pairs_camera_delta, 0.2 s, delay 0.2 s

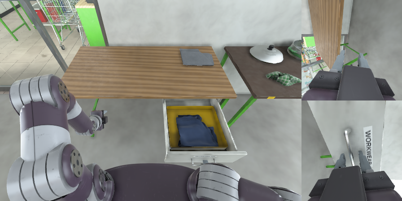R 331 393 836, -2 -66 75, 1 -75 -66, 42. L -267 90 776, -1 -8 100, 0 100 8, 43. Base. Head 0 52. Camera 974, 0 -62 -78

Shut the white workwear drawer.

R: position x=-1 y=-2 z=+3 rotation rx=+0.0 ry=+0.2 rz=+0.2 | L: position x=+0 y=+0 z=+0 | base forward=+0 left=+0 turn_left=+0.0
